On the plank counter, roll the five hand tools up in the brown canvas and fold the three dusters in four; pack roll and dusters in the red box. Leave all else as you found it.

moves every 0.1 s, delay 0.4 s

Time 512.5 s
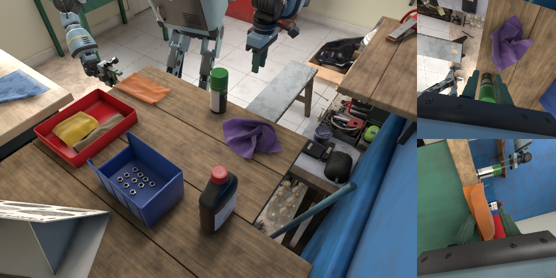C549 R404690502580489441491401506050e335639581 L538634439500600500440500420031e577598503

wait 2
R499499501
R498498502
R498497502
R498496502501500501500
R498496501501500502500
R498496501502500503500
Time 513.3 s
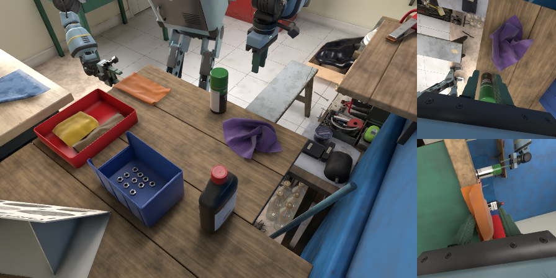C549 R404689503580489441491401506050e335638581 L538634439500600500440500420031e577598503

R499496501502499503500
R499496501503500504500
R500496501503500504500
R500497500503500504494
R501497499504500505500
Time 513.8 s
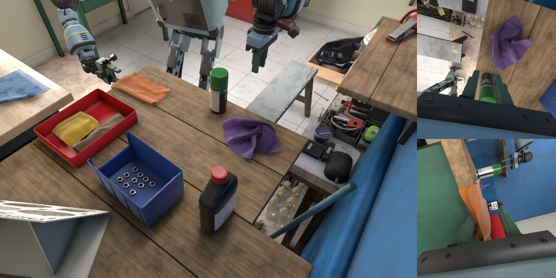C549 R403687503580492440494400504050e333636583 L538634439500600500440500420031e577598503

R502497499504500506495
R502498499503500505500
R501499499503500504500
R501499499
R501499499501500502500
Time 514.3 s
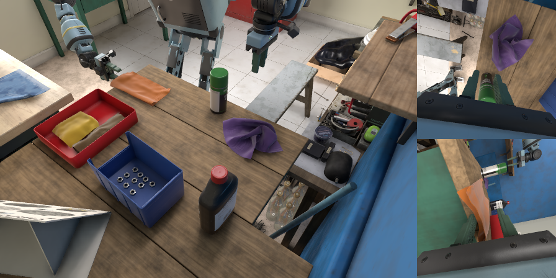C549 R403685504580502440501400498044e330631584 L538634439500600500440500420031e577598503

hold
hold
hold
hold
hold
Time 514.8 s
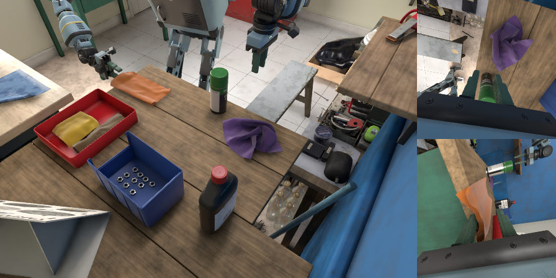C549 R403685503580510440508401494041e329627584 L538634439500600500440500420031e577598503

hold
R500502500501500500492
R500503500501499500486
R500503500
R500503500501500501494
R500503501
R500503500500500501494
R499503500
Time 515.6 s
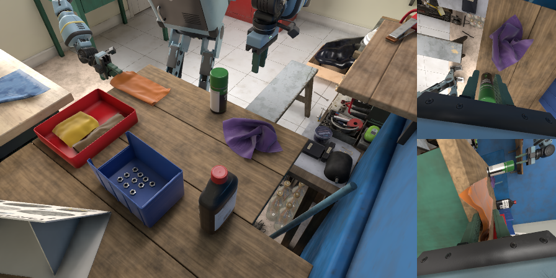C549 R403685503580511441509401493027e329627584 L538634439500600500440500420031e577598503

R500503500501500500494
R500503501
R500503501500500500495
R499503500
R499503500
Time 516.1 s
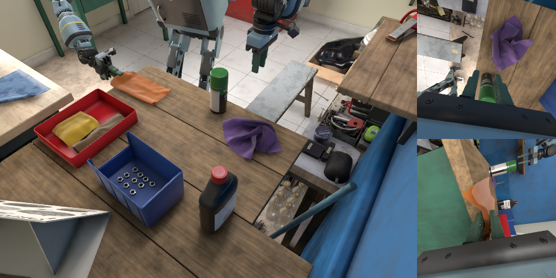C549 R403687503580512441510401493015e330628584 L538634439500600500440500420031e577598503

hold
hold
hold
hold
hold
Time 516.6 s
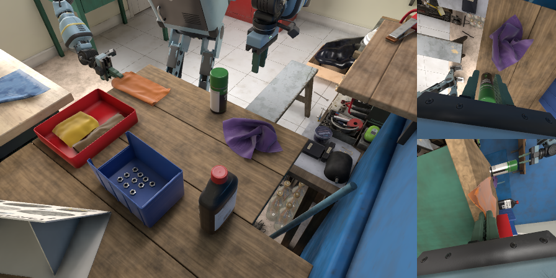C549 R403688503580513441510401492003e330628583 L538634439500600500440500420031e577598503

hold
R500500500500500500510
R500500500500500500504
R500500500500500500488
hold
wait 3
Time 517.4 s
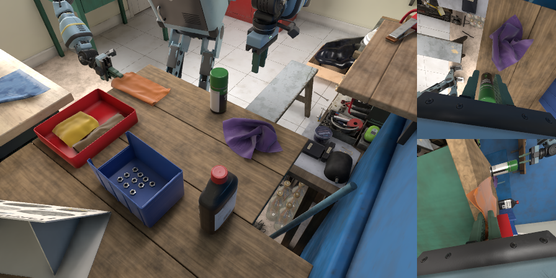C549 R403689503580513441510401492003e330628584 L538634439500600500440500420031e577598503

hold
R499497501502500502500
R497494502503500504500
R496491503504500506500e494481503
R496489504504500506500e494478503
R495488504505500507500
R495489505505500507500
R495489504505500507500
